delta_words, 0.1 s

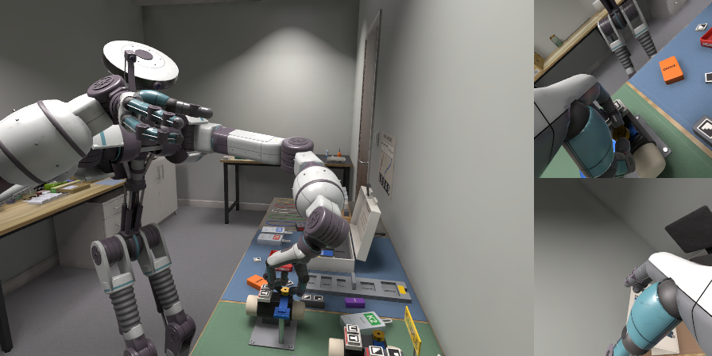R -136 32 604, 97 18 -16, -18 13 -98, 119, tips 21 -14 152, 30 130 154, 6 130 155. L 52 525 846, 0 100 -2, 91 0 -41, 9, tips 25 -37 132, 26 -77 136, 9 -56 79. Base. Camera 626, 0 22 97, 100 0 0

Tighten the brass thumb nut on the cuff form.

R right 0 tipaway 0t500500500 L left 2 away 2 tipaway 1 cw 27 tipright 1 close 9t500494498i501509496m500500500 B500500500
